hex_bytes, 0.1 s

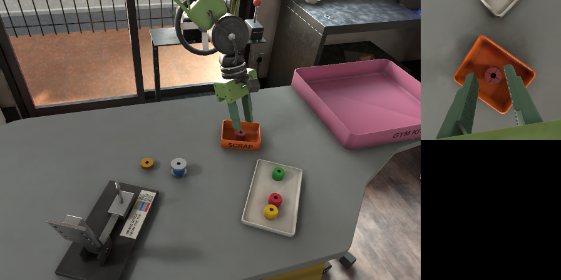R 118 557 672, 25 93 -26, -72 0 -69, 37. Base. Camera 613, 3 67 74, 100 -5 0

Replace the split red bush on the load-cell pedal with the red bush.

800800800800800800A5A8438437E2
